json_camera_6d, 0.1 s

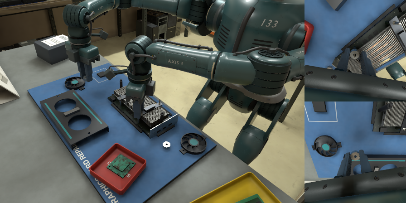R -232 -88 801, -4 78 63, 81 39 -43, 21. L -42 29 720, -5 78 62, 24 -60 77, 27. Base. Camera 544, 5 -78 -63
{"right": {"position": [-0.232, -0.088, 0.801], "rotation": [0.584, -0.489, 0.648, 0.811, 0.393, -0.434], "gripper": 0.021}, "left": {"position": [-0.042, 0.029, 0.720], "rotation": [-0.970, -0.184, 0.157, 0.237, -0.596, 0.767], "gripper": 0.027}, "base": [0.000, 0.000, 0.000]}

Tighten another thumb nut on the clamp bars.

{"right": {"position": [-0.232, -0.088, 0.801], "rotation": [0.584, -0.488, 0.648, 0.811, 0.393, -0.434], "gripper": 0.000}, "left": {"position": [-0.042, 0.029, 0.720], "rotation": [-0.970, -0.184, 0.158, 0.238, -0.598, 0.766], "gripper": 0.036}, "base": [0.000, 0.000, 0.000]}
